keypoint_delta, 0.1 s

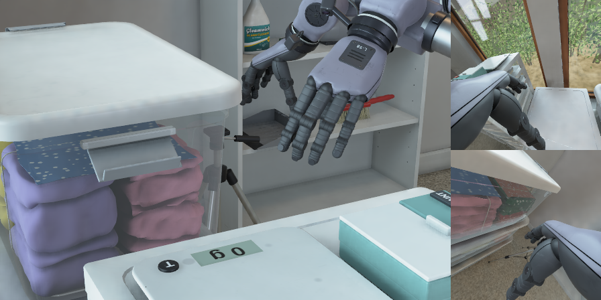R 83 445 1394, 0 100 0, -78 0 63, 96, tips 15 -12 123, 26 105 124, 5 106 125, -16 106 122, -40 102 103. L 107 335 911, -29 96 5, 46 9 88, 96, tips 15 12 123, 26 -105 124, 5 -106 125, -16 -106 122, -40 -102 103. Base. Camera 1333, 0 36 93, 100 1 0

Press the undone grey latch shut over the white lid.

R500520500 L500520500 B500500500
